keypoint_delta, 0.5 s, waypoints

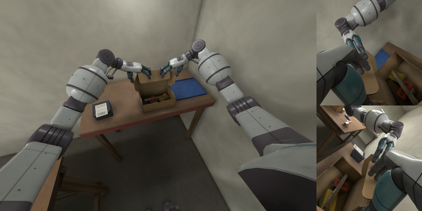R 78 442 691, -37 91 16, -89 -30 -35, 92, tips 21 -1 153, 30 113 155, 6 110 155. L -117 436 638, 24 91 33, -95 30 -12, 94, tips 22 1 153, 30 -113 155, 6 -113 154. Base. Camera 664, 0 75 67, 100 0 0

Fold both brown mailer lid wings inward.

R498499494445499482470459494t504506500i501499500m498504500 L504500496573493513520464508t502492501i500500500m500500500 B500500500
